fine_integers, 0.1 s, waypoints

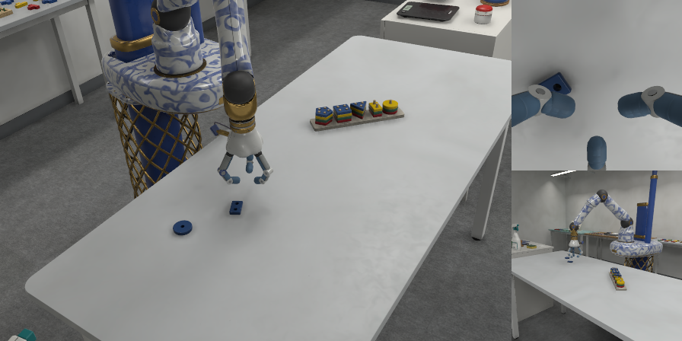R 514 -137 56, 0 0 -100, 32 95 0, 41, tips 0 -29 132, 25 14 132, -25 14 133. Base. Camera 1371 -798 833, -64 51 -57, 66 74 -7
51428,-13745,5618,-5006,-30964,-28,4118,0,-2885,13217,2482,1401,13246,-2460,1423,13263,0,0,0

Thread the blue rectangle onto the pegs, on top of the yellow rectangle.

51832,-18105,3061,-4957,-30986,-2,4125,0,-2808,13203,2447,1373,13249,-2449,1404,13217,-41,-8,6
